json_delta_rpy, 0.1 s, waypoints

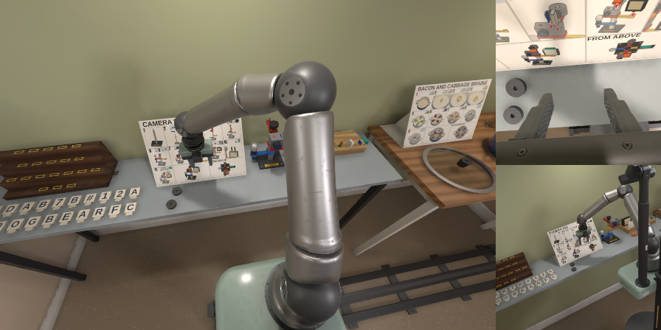R 514 237 159, 16 0 -99, 0 -100 0, 58. Base. Camera 8 137 721, 64 -11 -76, -17 -99 0

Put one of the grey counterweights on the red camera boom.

{"arm": {"position": {"x": -6.1, "y": 82.2, "z": -60.0}, "rotation": {"roll": 0.1, "pitch": -0.3, "yaw": 0.1}}}
